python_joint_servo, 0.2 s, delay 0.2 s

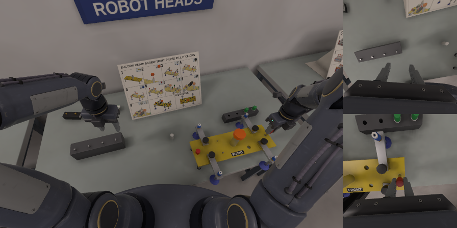R joints 2 30 -37 97 2 47 -52, 416 -439 979, 0 0 -100, 30 -95 0, 18. L joints 2 7 3 118 -25 58 15, 358 251 1066, 0 0 -100, 0 -100 0, 51. Torso joints 591. Base. Head 1 54. Camera 46 1 1596, 59 2 -81, 3 -100 0
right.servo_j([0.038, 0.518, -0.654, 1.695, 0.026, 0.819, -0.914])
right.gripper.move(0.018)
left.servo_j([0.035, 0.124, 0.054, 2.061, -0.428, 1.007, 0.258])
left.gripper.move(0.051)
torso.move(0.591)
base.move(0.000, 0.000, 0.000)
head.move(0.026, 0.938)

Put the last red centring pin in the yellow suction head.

right.servo_j([0.055, 0.538, -0.643, 1.702, 0.037, 0.791, -0.922])
right.gripper.move(0.000)
